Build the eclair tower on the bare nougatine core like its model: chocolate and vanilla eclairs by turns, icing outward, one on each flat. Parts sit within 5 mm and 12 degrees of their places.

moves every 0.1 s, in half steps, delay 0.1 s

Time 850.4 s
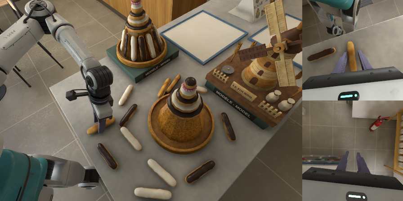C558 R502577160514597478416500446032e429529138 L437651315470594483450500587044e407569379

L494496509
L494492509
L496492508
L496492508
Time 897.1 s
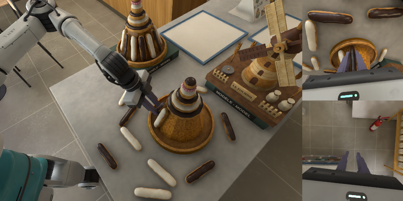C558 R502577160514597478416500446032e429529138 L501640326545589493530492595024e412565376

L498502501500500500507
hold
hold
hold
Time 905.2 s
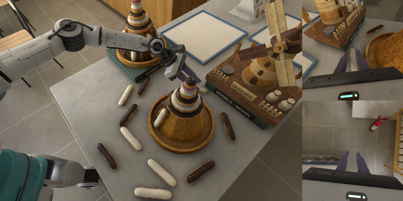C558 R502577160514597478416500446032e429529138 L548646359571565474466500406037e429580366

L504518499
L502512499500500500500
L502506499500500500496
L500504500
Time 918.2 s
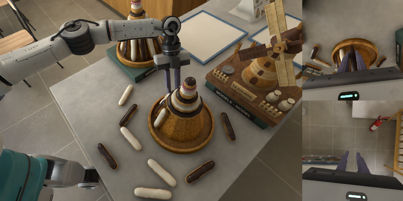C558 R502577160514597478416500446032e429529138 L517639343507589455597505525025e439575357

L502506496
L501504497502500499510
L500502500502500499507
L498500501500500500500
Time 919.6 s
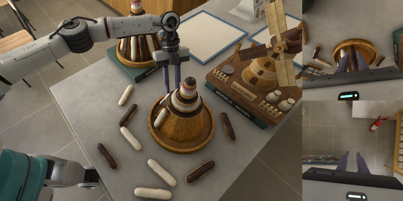C558 R502577160514597478416500446032e429529138 L515632347507589456598503522032e437571359

L442484510514560496506
L438500498514570493500
L442506493513572491500
L447510489512570490500
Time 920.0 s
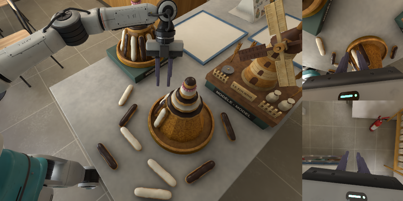C558 R502577160514597478416500446032e429529138 L503629349493593465597498477037e432568364

L452512486509570489500
L457512483507572488500e476492518
L463510481507572488500
L467510479507570488500
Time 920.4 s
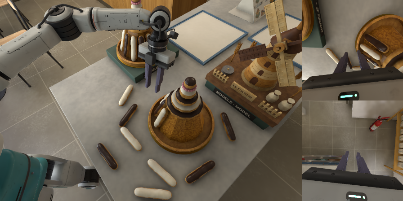C558 R502577160514597478416500446032e429529138 L493632346486596478571494430038e427567368

L470510477504570488500
L475508473502570489500
L478508471502570489500
L482508469499570488500
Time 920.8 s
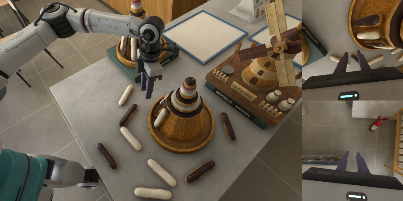C558 R502577160514597478416500446032e429529138 L487634341486598489524492403038e424567370

L482508469499570488500
L485506469498570489500
L485504467498570489500
L486504464495570489500e493498504
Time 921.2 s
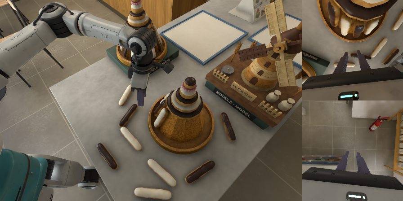C558 R502577160514597478416500446032e429529138 L483635334491599495471492405038e422568372

L486504464493570490500e493498504
L486504464493570490500e493502504
L485504462492570491500e493506504
L485502462490570492500e492506506
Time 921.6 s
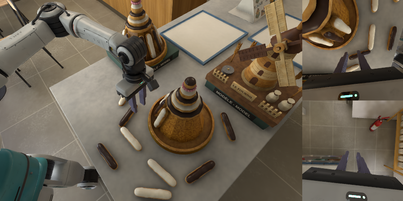C558 R502577160514597478416500446032e429529137 L480636326496600494426493433038e420568373

L483500461488570493500e493506504
L481500460487570494500e497504502
L481502460488570496500e502502499
L479500461486572497500
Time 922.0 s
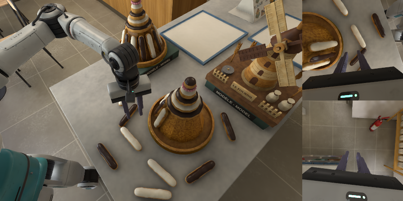C558 R502577160514597478416500446032e429529138 L476636318496599487402494481038e420569373

L477498462487572499500
L477498462487570502500
L475500462488570503500
L473500463486570504500
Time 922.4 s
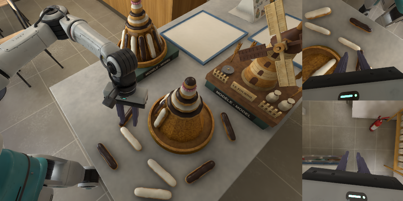C558 R502577160514597478416500446032e429529138 L471636309488598482406495534038e423571371

L474500464487570506500
L472500466488570508500
L471498467489572509500e540498466
L472498468491572511500
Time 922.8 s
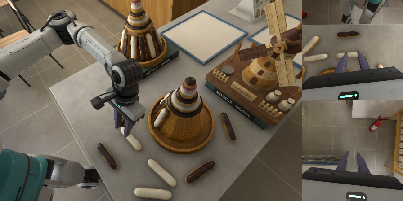C558 R502577160514597478416500446032e429529138 L465636301473595483437496578038e431572365

L472498468493570512500
L470500469494570513500
L471502474496572512500
Re499500498 L471502474497572514500e545492441
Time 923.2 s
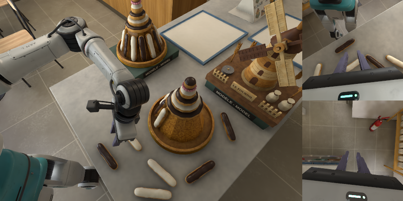C558 R502577160514597478416500446032e429529138 L458636295459591497487497599038e441573355

L472502473500570514500e545464434
L473504474502570513500e544454425
L476506478502570513500e539464424
L478510481503564512500e532478429
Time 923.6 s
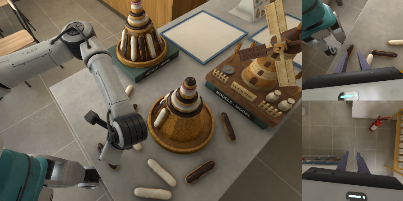C558 R502577160514597478416500446032e429529138 L452636289454586521540498592038e450566339

L480514484504554509500e526480430
L483518489504542507500e516486451
L488522493503528505500
L493516497501514502500
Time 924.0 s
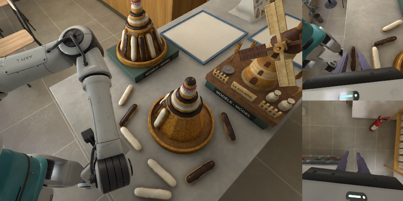C558 R502577160514597478416500446032e429529138 L448640286460582541571500570038e454564327

hold
hold
hold
hold
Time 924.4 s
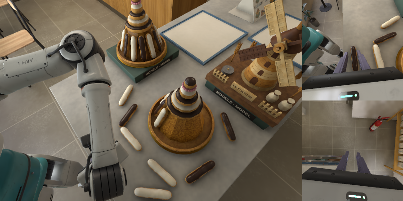C558 R502577160514597478416500446032e429529138 L448641286461582542574500568038e455564327

L497518507
L494534513
L492536513
L496530508500500500496
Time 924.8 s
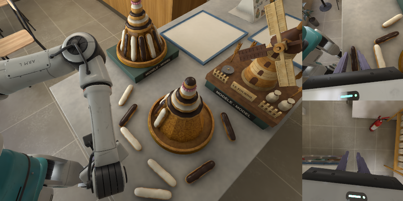C558 R502577160514597478416500446032e429529138 L447647288461582542574500568038e454567328

L498520504
L498512501
L500506500
L500504500500500500496
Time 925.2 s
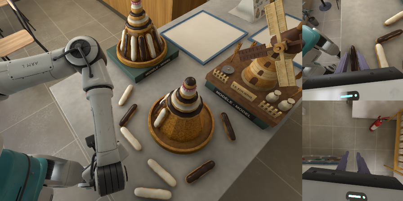C558 R502577160514597478416500446032e429529138 L446650289461582542574500568034e455569328

hold
L500500500500500500496
hold
hold
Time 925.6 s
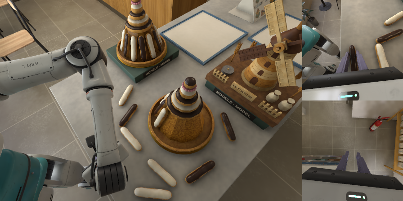C558 R502577160514597478416500446032e429529138 L446650289461582542574500568027e455569328

L500500500500500500496
hold
L500500500500500500496
hold
L500496500
L500480500500500500496
L502462499499500498500
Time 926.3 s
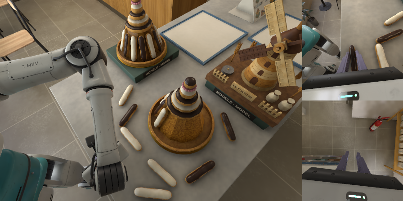C558 R502577160514597478416500446032e429529138 L446649289461582542574500568025e454568329

L506446498495492496500
L509442496491480489500e483460535
L522462493484462479500e473464556
L532488491478446471500e464480572
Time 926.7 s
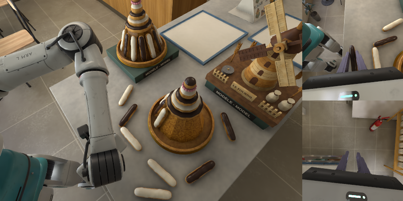C558 R502577160514597478416500446032e429529138 L449638288464588530562499578024e451561337

L542504494478440464500e457488576
L548506497483442461500
L559500502488442457500
L570492509492442455500
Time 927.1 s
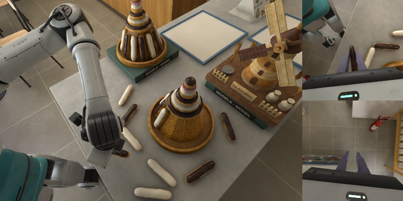C558 R502577160514597478416500446032e429529138 L459639287484598505522498598024e442559351

L578482516495444456500
L583474517497444456500
L584468519502444456500
L584466519507444457500e503470486
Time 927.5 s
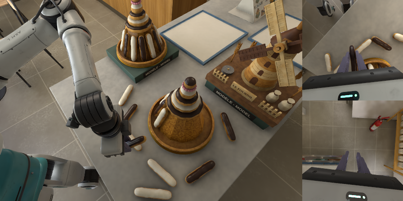C558 R502577160514597478416500446032e429529138 L477634290516599503479500598024e437555356

L583468520511444459500e517468467
L580472524514444460500
L575484527516448463500
L568496527516456470500
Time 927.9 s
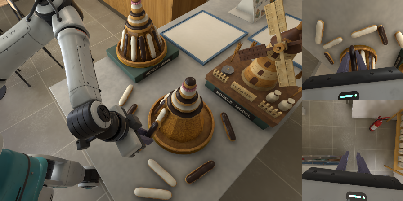C558 R502577160514597478416500446032e429529138 L495628295539589524442504581024e442550347

L550516525513470480500
L532526520507482488500
L517520511503492493500
L505508504
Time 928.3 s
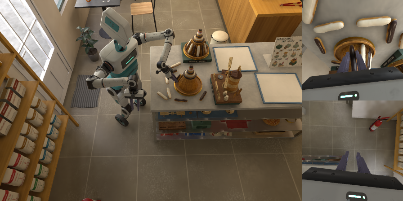C558 R456815427497597474401500510032e385768455 L544870535556583501489506599024e526791603

hold
hold
L500500500
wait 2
L511514499
